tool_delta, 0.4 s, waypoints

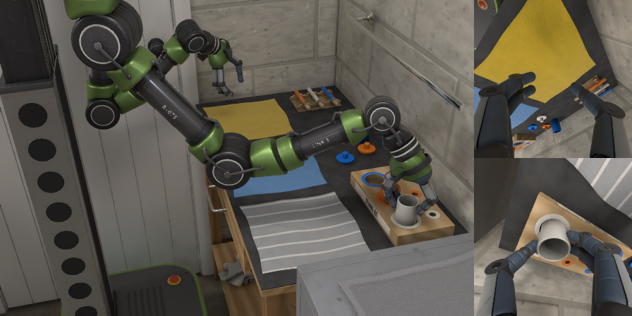R 352 768 1010, 10 98 14, -74 -2 67, 40, tips 0 -29 145, 12 28 146, -12 28 146. L -44 730 1612, 33 94 8, 56 -26 79, 54, tips 0 36 146, 12 -35 146, -12 -35 146. Base. Camera 1649, -2 53 85, 100 5 0

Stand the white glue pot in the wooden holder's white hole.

R501500513500500500485t500513497i500489497m500489497 L500500500t500500499i500500500m500500500 B500500500
